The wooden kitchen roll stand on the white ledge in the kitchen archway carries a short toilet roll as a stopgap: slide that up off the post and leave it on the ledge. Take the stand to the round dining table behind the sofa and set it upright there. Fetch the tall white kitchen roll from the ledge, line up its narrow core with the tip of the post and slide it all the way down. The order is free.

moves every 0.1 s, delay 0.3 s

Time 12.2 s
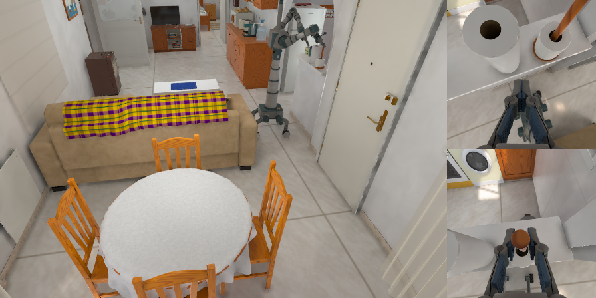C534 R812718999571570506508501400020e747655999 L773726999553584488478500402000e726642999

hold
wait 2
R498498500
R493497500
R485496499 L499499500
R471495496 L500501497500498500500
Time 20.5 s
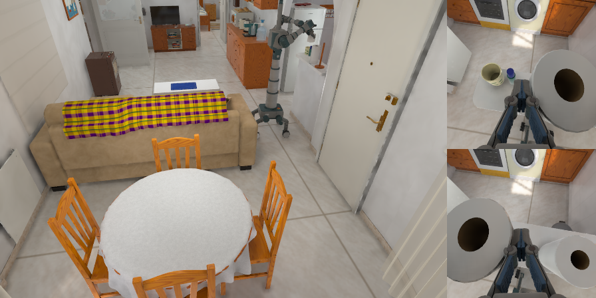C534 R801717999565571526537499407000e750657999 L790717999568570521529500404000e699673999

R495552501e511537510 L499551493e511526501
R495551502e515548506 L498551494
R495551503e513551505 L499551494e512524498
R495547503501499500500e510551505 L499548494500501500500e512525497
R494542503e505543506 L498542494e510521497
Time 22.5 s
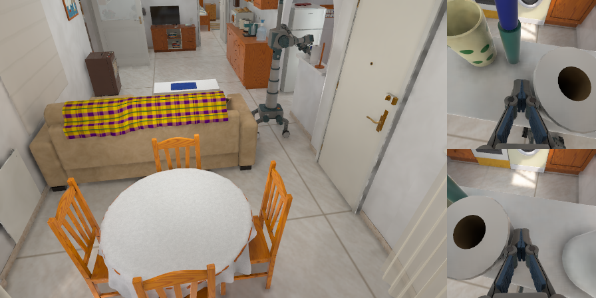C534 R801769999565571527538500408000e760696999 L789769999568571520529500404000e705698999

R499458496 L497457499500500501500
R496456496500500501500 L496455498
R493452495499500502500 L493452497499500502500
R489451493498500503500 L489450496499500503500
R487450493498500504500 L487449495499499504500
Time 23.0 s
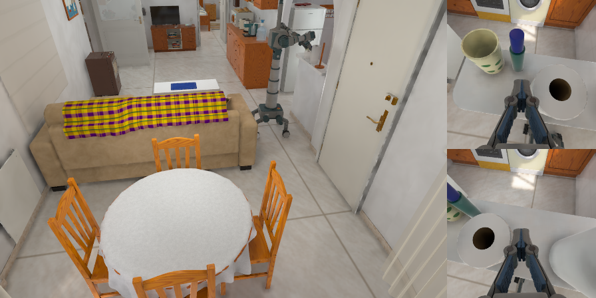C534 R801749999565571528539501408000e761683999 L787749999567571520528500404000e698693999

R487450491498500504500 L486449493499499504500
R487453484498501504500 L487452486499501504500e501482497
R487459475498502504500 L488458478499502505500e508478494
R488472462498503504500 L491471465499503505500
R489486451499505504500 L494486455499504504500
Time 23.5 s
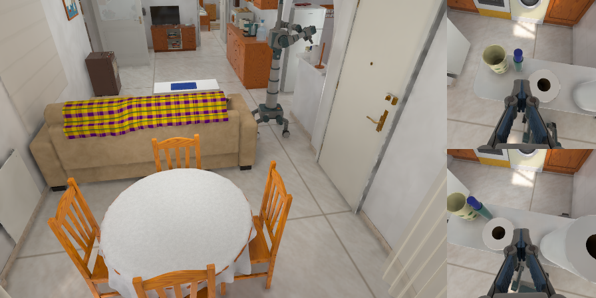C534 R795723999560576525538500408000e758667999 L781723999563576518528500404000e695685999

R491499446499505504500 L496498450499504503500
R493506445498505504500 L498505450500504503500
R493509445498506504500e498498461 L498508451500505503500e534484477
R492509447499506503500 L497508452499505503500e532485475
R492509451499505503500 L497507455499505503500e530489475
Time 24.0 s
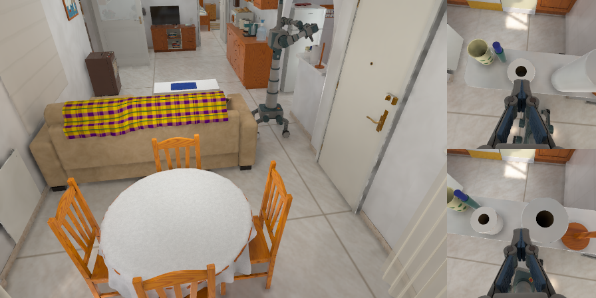C534 R789716999556580519532501405000e758661999 L777717999558581513521501402000e710674999

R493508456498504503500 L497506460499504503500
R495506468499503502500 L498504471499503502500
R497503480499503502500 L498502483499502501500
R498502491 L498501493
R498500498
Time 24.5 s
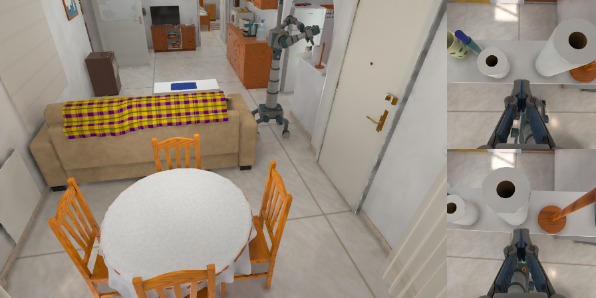C534 R786721999554583514524501403000e755661999 L777721999554584508513501401000e726668999

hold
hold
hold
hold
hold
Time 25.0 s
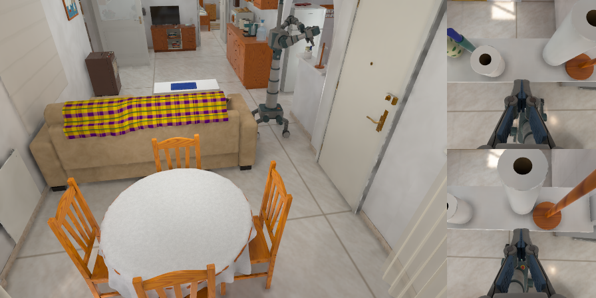C534 R785721999553584512523500403000e755662999 L777722999554584507513500401000e727668999

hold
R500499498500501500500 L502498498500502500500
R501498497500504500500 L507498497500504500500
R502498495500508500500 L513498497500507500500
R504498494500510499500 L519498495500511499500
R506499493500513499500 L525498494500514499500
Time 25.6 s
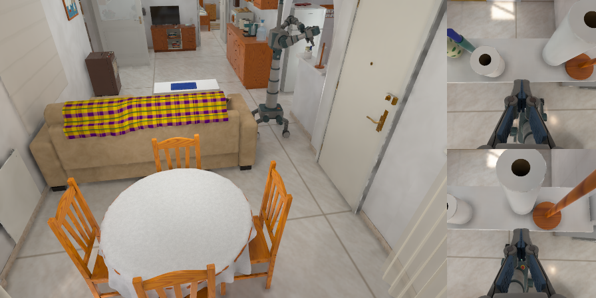C534 R786722999553584511521500402000e755661999 L778722999554584506510500401000e727668999

R507499493500515500500 L528498493500516500500
R508498492500516500500 L530498492500516500500
R507498493500516500500 L529499491500516499500e508506495
R506498494500515500500 L526498491500515499500e508504494
R505498496500512499500 L521498492500512499500
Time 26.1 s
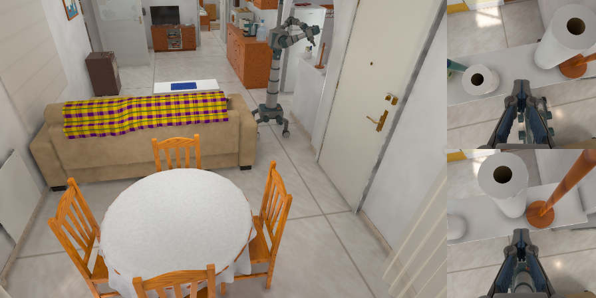C534 R789721999554584499498500400000e755660999 L791721999553584493487500401000e729673999

R503498497500508499500 L514498493500508499500
R501499497500505500500 L508498495500505499500
L502498497500503500500
L499498498
hold
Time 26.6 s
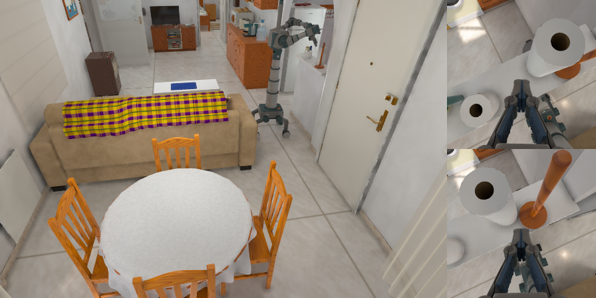C534 R793721999553584487476500403000e756660999 L803721999551584481465500406000e732674999

R499498499
hold
hold
hold
L499499498
hold
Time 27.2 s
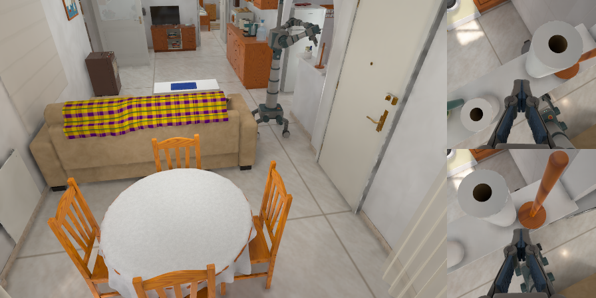C534 R793721999553584486475500403000e756660999 L804721999551584480464500407000e732674999

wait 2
R503503498500500499500 L502502497500500499500
R508508496500500497500 L507507495499500497500
R516515494499500495500 L515514492498500495500
R523520493498500493500 L522520489498500493500
R528525492498500491500 L527524488497500492500
R529526492498500491500 L528525489497500491500
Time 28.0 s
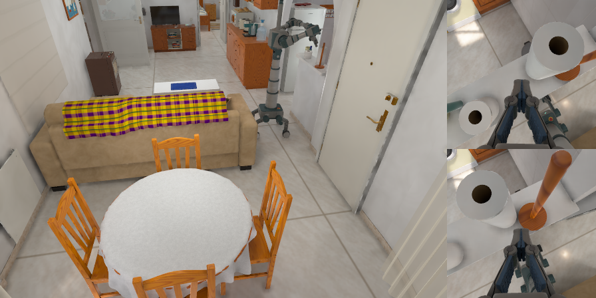C534 R796724999555582486474500403000e757662999 L806724999553582480464500407000e734677999

R526523494499500492500 L524523489497500492500
R521518496499500494500e505511507 L518519489498500494500
R515513498500500496500 L512513490499500495500
R510508501500500497500 L507508491499500497500
R505504504 L502503491
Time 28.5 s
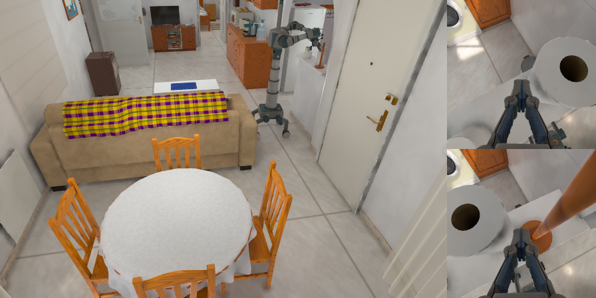C534 R811738999566573482474500403000e761670999 L820738999563573476464500407000e741687999

R503500507 L498500490
R501498508 L496499489
R501498510 L494498486
R501498510
hold
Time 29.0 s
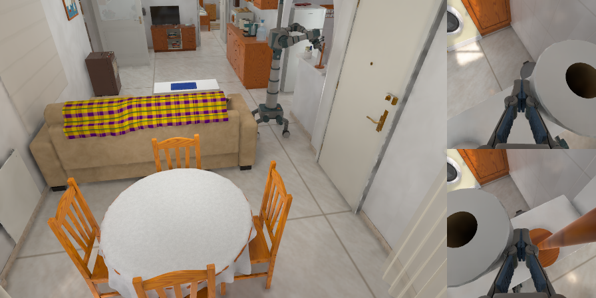C534 R816742999568571481473500404000e762672999 L824741999566571476465501406000e743689999

hold
hold
R499492505 L496492490
R499483505 L496483491
R499469505 L496469491e500484496
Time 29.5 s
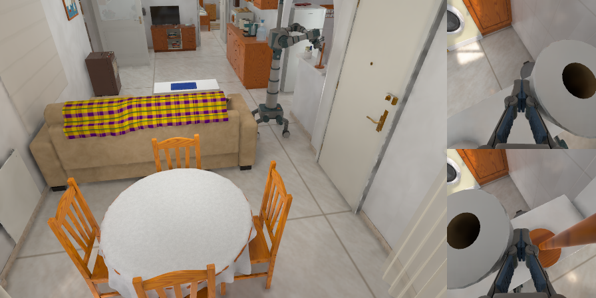C534 R816742999568571481473500404000e762672999 L823741999566571476466501406000e744689999

R498458504 L495458492e498477496
R498450504 L495449492e497475496
R498446504 L495446492e497476495
R499445504 L496445492e497477494
R499446503 L496446492e497478492
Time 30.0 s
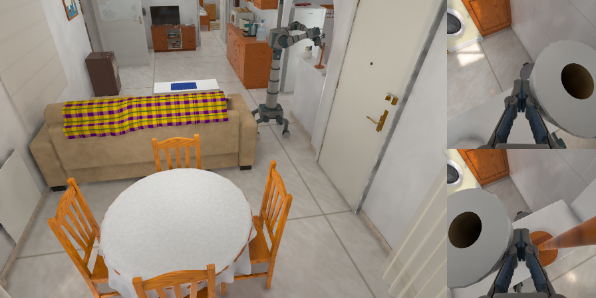C534 R816728999568571481473500404000e759664999 L823728999566571476465501406000e742680999

R499446503 L496445492e497478491
R499446504500499499500 L496445492e498479490
R498445504 L496445492e498480489
R498446504 L495445492e498480487
R498446504 L495445492e498480485
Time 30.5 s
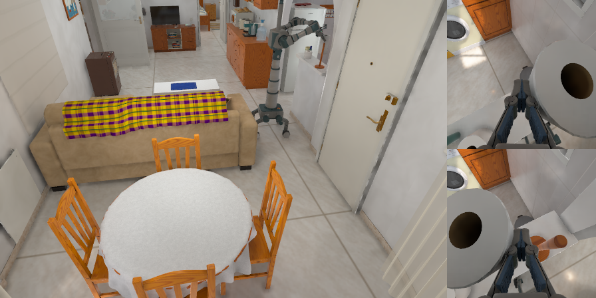C534 R816700999568571481473500404000e752652999 L823700999566571476465501406000e739667999

R498446504 L496445492e499480482
R498446503 L495445491499501499500
R498448500500498500500 L494448489
R494460488500496500500 L489458477500499499500
R491473474501493499500 L484471464500496499500
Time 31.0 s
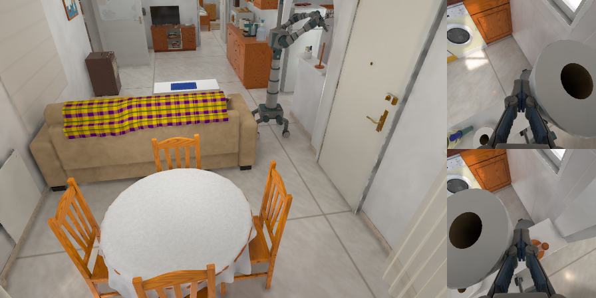C534 R816672999568571481473500404000e746643999 L823672999566571476465501406000e737656999

R490487463501492499500 L481485452500495499500
R489496457500492500500 L479495447500494499500
R489501458500492501500 L479500448500494500500
R490501464500492501500 L480500453499495500500
R492500476500494500500 L484500465499496499500
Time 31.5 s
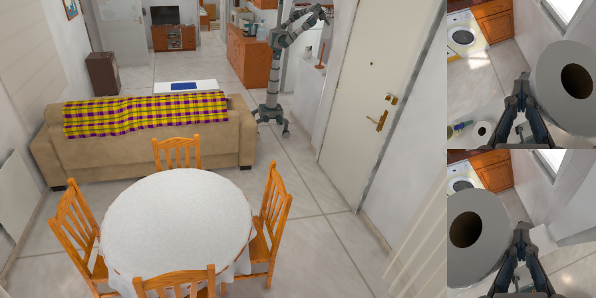C534 R813657999570570487481500402000e740641999 L818657999568571481473501404000e737647999

R493499488500496500500 L488499477499498499500
R495499500 L491499488
L494498496
hold
hold
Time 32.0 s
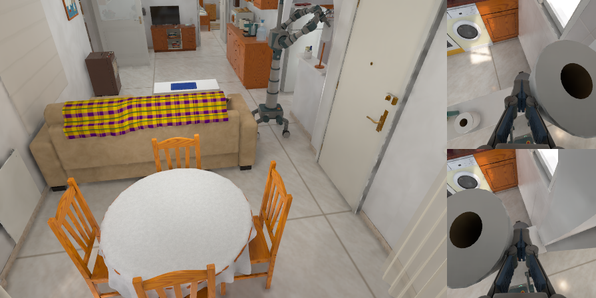C534 R810658999571570494491501400000e737645999 L812658999570571488483501401000e737643999

hold
hold
R497504505 L495503493
R497509505 L495509494e501501499
R497513506 L496513495
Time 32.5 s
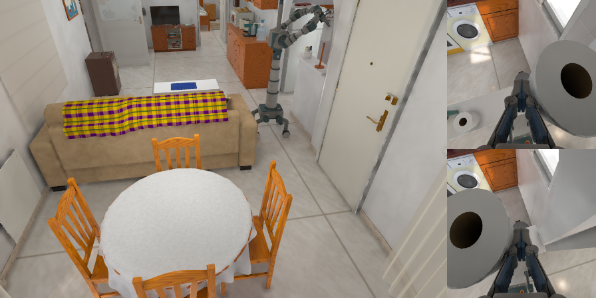C534 R810658999571570494491500400000e737645999 L812658999570571488483500402000e737643999

R497514507e503502500 L496513496
R497514507 L495514496
R497513507 L495513496
R497512507 L496511496
R498509507 L496508496
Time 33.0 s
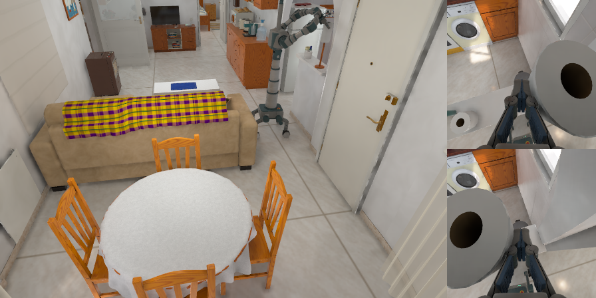C534 R809665999571570494491501400000e737647999 L811664999570571488483500402000e737644999

R498505507 L495504495
L495500495
hold
hold
R497504507 L496503495
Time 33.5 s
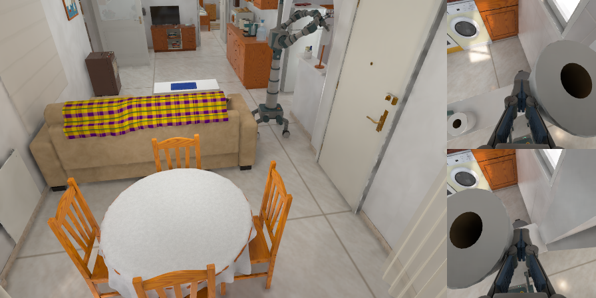C534 R809670999571571494491500400000e738649999 L811670999570571488483500401000e738646999

R497511506 L496511495
R498523506 L496523495
R498533506 L496533495
R498542506 L497541496
R498546506e509516498 L497546496
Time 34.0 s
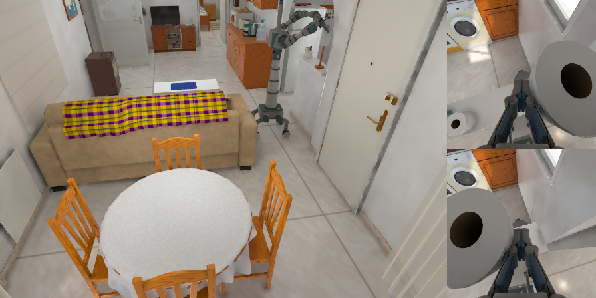C534 R809676999571570494491500400000e739651999 L811676999570571488483500402000e739648999

R498548506e510516499 L496548496500501500500
R497548506e511518499 L495548496
R497548506 L495548495
R497549506 L496549495
R497548506 L496548495
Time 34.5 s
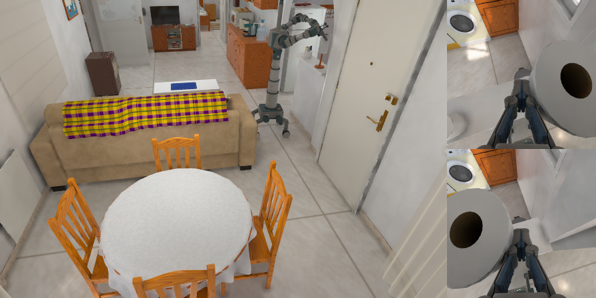C534 R809701999571570494491500400000e743660999 L811701999570571488483501401000e744657999

R497546506 L496547496
R497541506 L496542496
R497535506 L496535496
R497525506e507510504 L495525496
R497517506 L495517496
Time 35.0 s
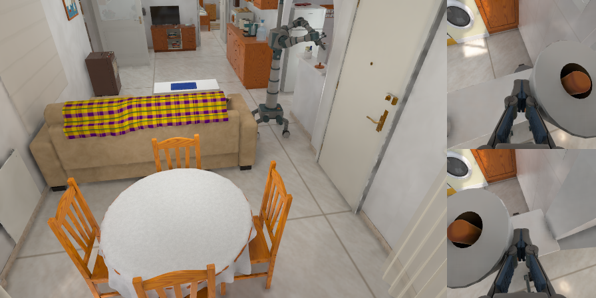C534 R809728999571570493491500400000e749672999 L811728999570571488483501401000e750669999

R497511506 L496512496
R498508506 L496509496
R498504506 L496504496
R498500506501498501500
hold
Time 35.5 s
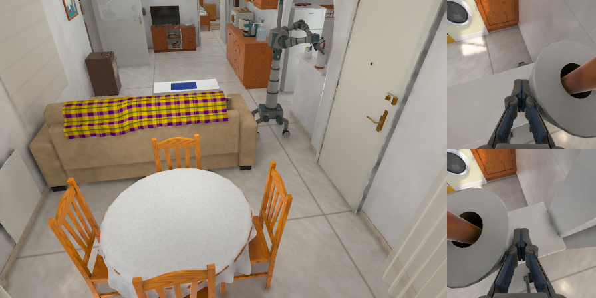C534 R809738999571570493491500400000e751676999 L811738999570571489483501401000e752675999

hold
R498500502500499500500 L498500498
R498500498 L499500502e499498502
R497499494 L500500506
R496498492 L499498508
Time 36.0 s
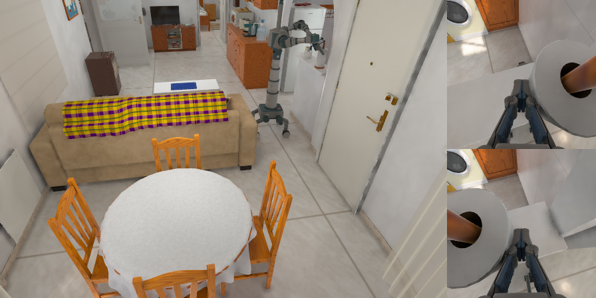C534 R809738999571570494492500400000e751677999 L811738999570571488483500402000e752675999

R492494495 L496492507
R486489499 L491484505500500500510
R475481500 L484472504500500500507
R466473499500500500510 L479462503500500500520
R461467497499499502508 L475457495
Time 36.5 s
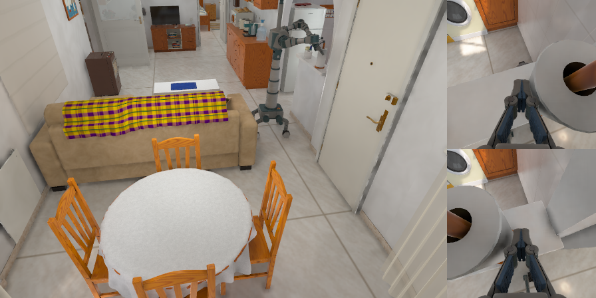C534 R806737999571571495492501400000e748676999 L810736999569571487482500402000e751672999

R461463494499498504520 L474458484500500500540
R465460489498495508500 L477465472500500500534
R470459484498493511532e469483478 L482473466500500500526
R474457481498492513500 L488482472
R476456480498490514526 L493490483
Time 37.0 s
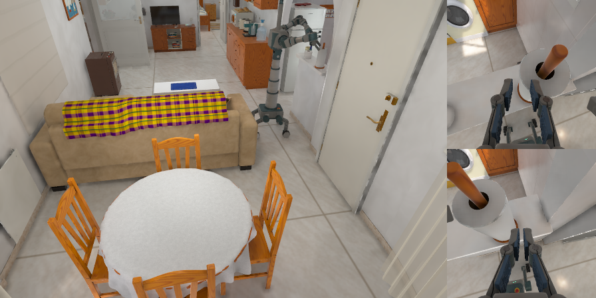C534 R787719999567575497497499400014e738667999 L798715999570571487481500402046e746660999

R477455480497489515500 L496495493
R477454481497490515529
R476454483497490515500 L499498503
R476455483497490515526e488492497
R477457482498490514500e490491500
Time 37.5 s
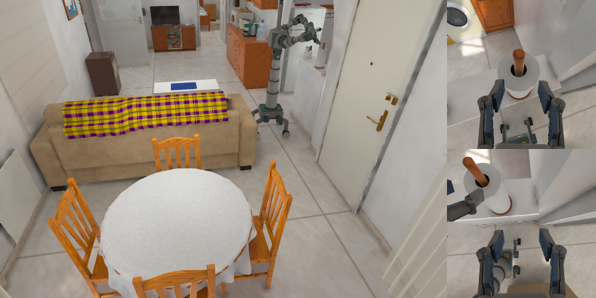C534 R774696999545589505516497401065e723663999 L794710999570571487482500402055e746656999

R479460483498491513514e494491502
R484470488498494510500
R490481493498496506500
R495491497
R498496500
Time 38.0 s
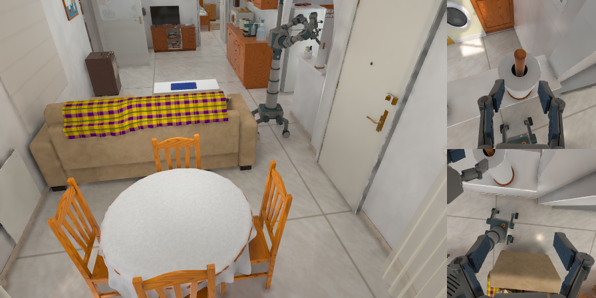C534 R763675999522597508532500405096e718659999 L794710999570571487481500402055e746657999

hold
R498498502500500500500
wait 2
L498498503
R499499503 L498498504
hold
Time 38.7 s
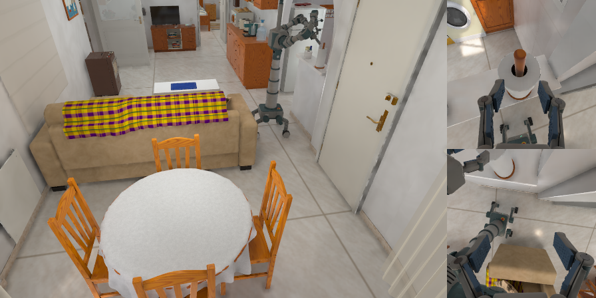C534 R762673999520598507534500406096e718658999 L794710999570571487481500402055e746657999

hold
hold
L504501500
L510504499500500500496
L517508498
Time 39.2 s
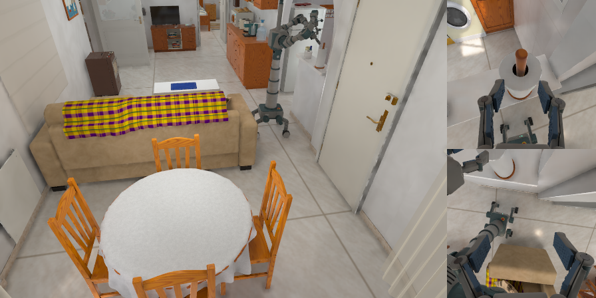C534 R762674999520598507534500406096e718658999 L794710999570571487481500402055e746657999

L523510497500500500493
L526511496
L525511496
L519509497
L512504499
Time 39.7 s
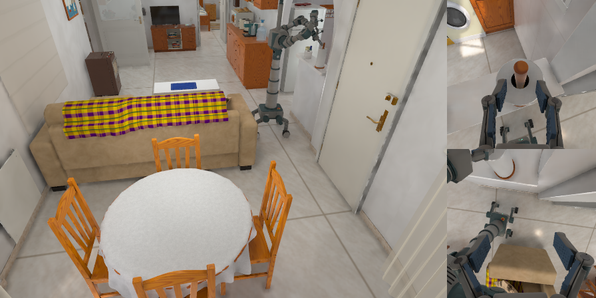C534 R762674999520598507534500406096e718658999 L805715999569571487482500402048e749662999

L504500500
L499499501
hold
R498498502 L499499502500500499464
L499499501
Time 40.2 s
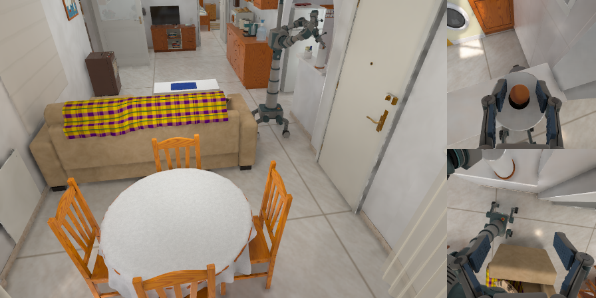C534 R762674999520598507534500406096e718658999 L812718999569571487482500402048e751665999

hold
L498498501
hold
hold
hold
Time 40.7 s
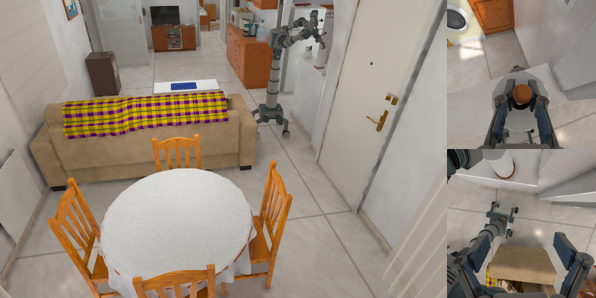C534 R762673999520598507534500406096e718658999 L812719999570570487482501402020e751665999

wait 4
L498497501
hold
hold
L498493501
L498489501
L498482501
L497477502
L497480502
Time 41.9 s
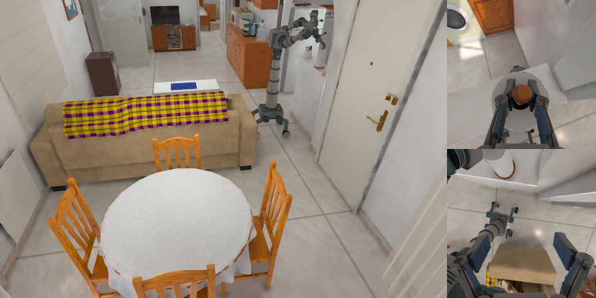C534 R762674999520598507534500406096e718658999 L812717999570571487482501402020e751664999

L498486501
hold
hold
hold
L498497502
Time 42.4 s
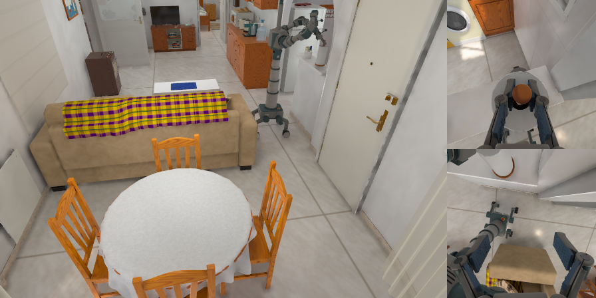C534 R762673999520598507534500406096e718658999 L812710999570571487482501402020e749661999

L497497502e499498498
L492497504
L485497507500499500500
L474497513500498500500
L465497518500497500500
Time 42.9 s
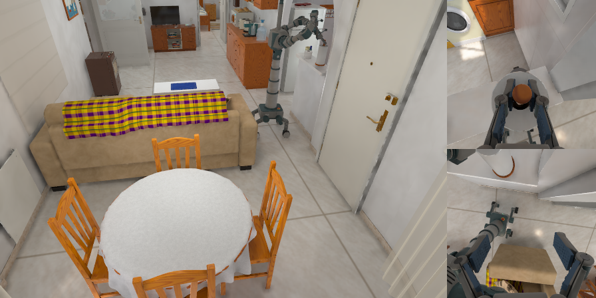C534 R762674999520598507534500406096e718658999 L811710999570570487481500402020e748660999

L460497520500496500500
L458498521500496501500
L457498521500496501500
L457498520500496500500
L459498519500496500500
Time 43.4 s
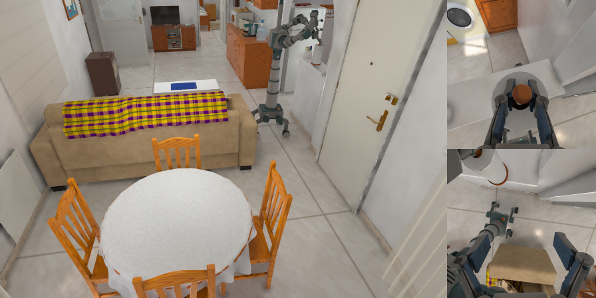C534 R762673999520598507534500406096e718658999 L795709999571570490486500401020e744655999

L462498518500497500500e490489508
L471498514500498500500
L482498509501498500500
L491498505
hold
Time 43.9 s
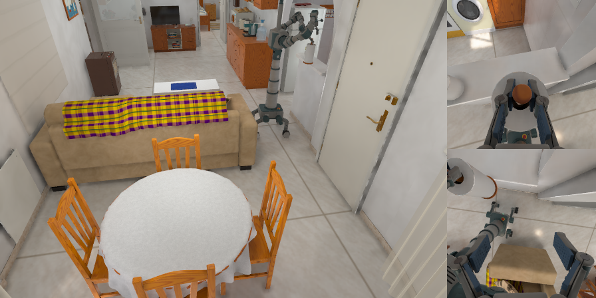C534 R762673999520598507534500406096e718658999 L774709999571570494492500400020e739649999

hold
L498498501
hold
hold
hold
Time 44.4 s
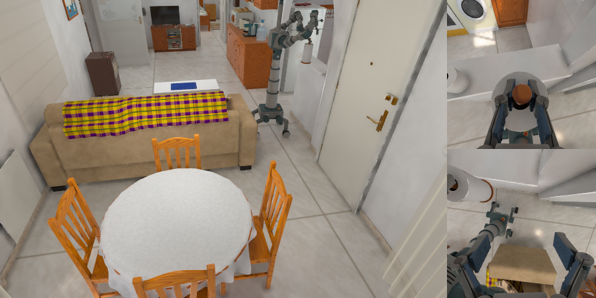C534 R762674999520598507534500406096e718658999 L771710999571571496493501400020e738649999

L498498501
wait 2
B500500498
B501499494
B501498487
B502497479
B503497472
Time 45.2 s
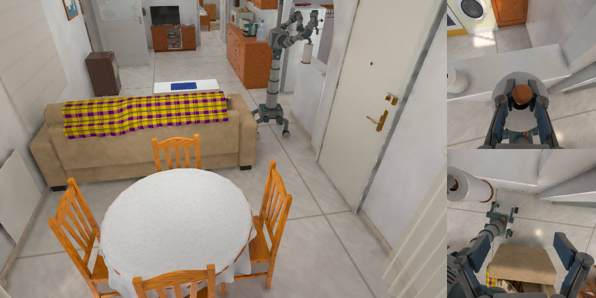C534 R762673999520598507533500406096e717658999 L771710999571571495493501400020e739649999

B504496466
B504495459
L498498501 B504494453
B505493447
B505493442
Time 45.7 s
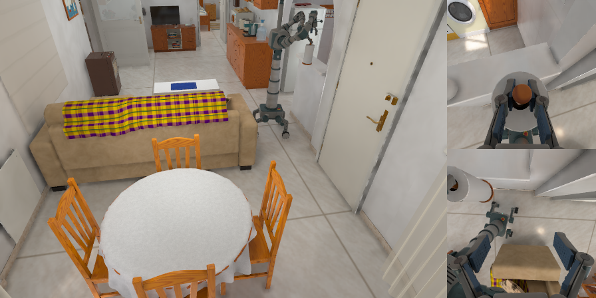C534 R756673999520598505522500403096e704658999 L773710999570571487481501402020e750649999

B506492437
B506491433
B507491429
B507491425
B507490422
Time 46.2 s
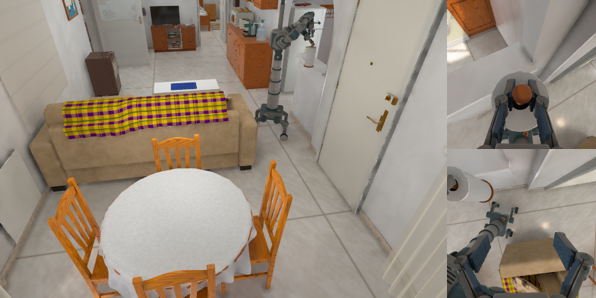C534 R740673999521598500500500400096e677658999 L770710999565571472459501409020e767649999

B507490420
B507490419
B507489417
B507489417
B508489417
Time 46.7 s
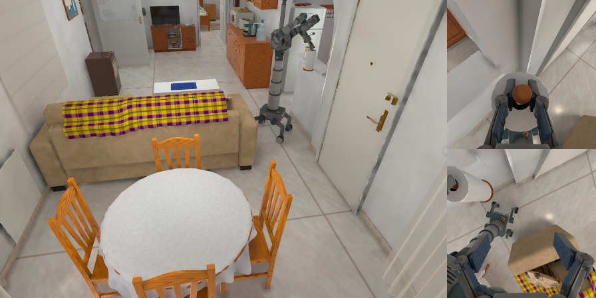C534 R713674999520598494470500405096e639658999 L758710999554571454434501425020e780649999

B508490418
B507490420
B507490422
B507490424
B507491428
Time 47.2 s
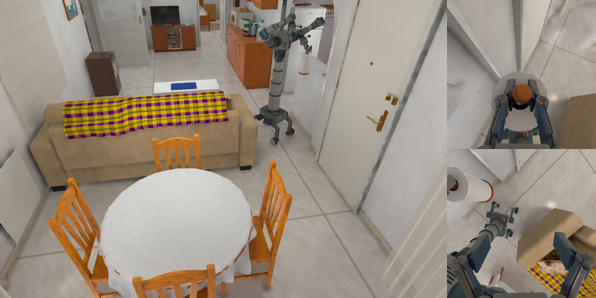C534 R679674999517598488442500419096e601658999 L735710999536571439414501449020e781649999

B506491432
B506492436
B505493440
B505493446
B505494452
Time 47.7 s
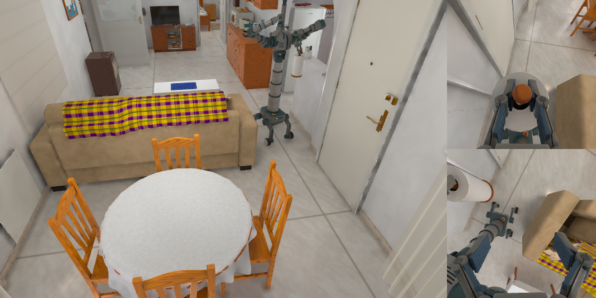C534 R648674999513598484422500438096e573658999 L708710999519571432403501474020e773649999

B504495457
B503496463
B503496471
B502497478
B501498484
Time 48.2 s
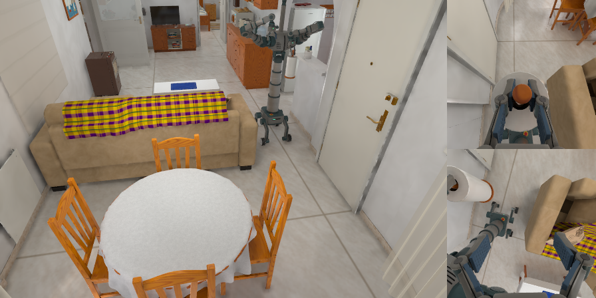C534 R627674999510598482412500453096e557658999 L689710999506571429400501492020e762649999

B501499491
hold
hold
hold
B503500500
